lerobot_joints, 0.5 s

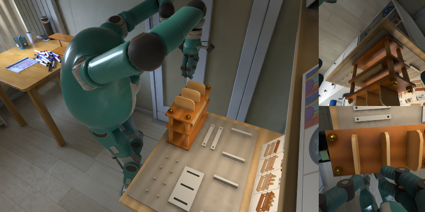R joints 122 62 -86 104 -61 95 4, 397 -147 297, -2 -7 -100, -47 -88 7, 22, tips 0 -20 146, 12 19 147, -12 19 147. L joints 97 67 -62 132 -77 64 101, 328 34 250, 12 -48 -87, 98 20 3, 126, tips 0 75 145, 12 -74 146, -12 -74 147. Torso joints 484. Base. Camera 323 -867 753, -6 75 -66, 100 4 -5
{"right_j1.pos": 121.7, "right_j2.pos": 62.2, "right_j3.pos": -85.8, "right_j4.pos": 104.3, "right_j5.pos": -60.9, "right_j6.pos": 94.7, "right_j7.pos": 4.2, "right_grip.pos": 18, "right_thumb_x.pos": 0.0, "right_thumb_y.pos": -20.1, "right_thumb_z.pos": 145.7, "right_index_x.pos": 11.5, "right_index_y.pos": 19.4, "right_index_z.pos": 147.2, "right_middle_x.pos": -11.5, "right_middle_y.pos": 19.2, "right_middle_z.pos": 146.7, "left_j1.pos": 96.9, "left_j2.pos": 66.9, "left_j3.pos": -61.5, "left_j4.pos": 132.4, "left_j5.pos": -76.7, "left_j6.pos": 64.4, "left_j7.pos": 100.8, "left_grip.pos": 100, "left_thumb_x.pos": 0.0, "left_thumb_y.pos": 75.3, "left_thumb_z.pos": 145.0, "left_index_x.pos": 11.5, "left_index_y.pos": -73.6, "left_index_z.pos": 146.4, "left_middle_x.pos": -11.5, "left_middle_y.pos": -74.0, "left_middle_z.pos": 146.5, "t1.pos": 484.0, "forward.pos": 0.0, "left.pos": 0.0, "turn_left.pos": 0.0}

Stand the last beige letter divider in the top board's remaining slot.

{"right_j1.pos": 124.2, "right_j2.pos": 70.0, "right_j3.pos": -82.9, "right_j4.pos": 113.0, "right_j5.pos": -56.4, "right_j6.pos": 97.4, "right_j7.pos": 6.8, "right_grip.pos": 18, "right_thumb_x.pos": 0.0, "right_thumb_y.pos": -19.9, "right_thumb_z.pos": 145.7, "right_index_x.pos": 11.5, "right_index_y.pos": 19.0, "right_index_z.pos": 147.2, "right_middle_x.pos": -11.5, "right_middle_y.pos": 19.3, "right_middle_z.pos": 146.7, "left_j1.pos": 97.0, "left_j2.pos": 66.8, "left_j3.pos": -61.5, "left_j4.pos": 132.4, "left_j5.pos": -76.8, "left_j6.pos": 64.5, "left_j7.pos": 100.9, "left_grip.pos": 100, "left_thumb_x.pos": 0.0, "left_thumb_y.pos": 75.6, "left_thumb_z.pos": 145.1, "left_index_x.pos": 11.5, "left_index_y.pos": -73.2, "left_index_z.pos": 146.5, "left_middle_x.pos": -11.5, "left_middle_y.pos": -73.9, "left_middle_z.pos": 146.6, "t1.pos": 483.9, "forward.pos": 0.0, "left.pos": -0.1, "turn_left.pos": 0.0}
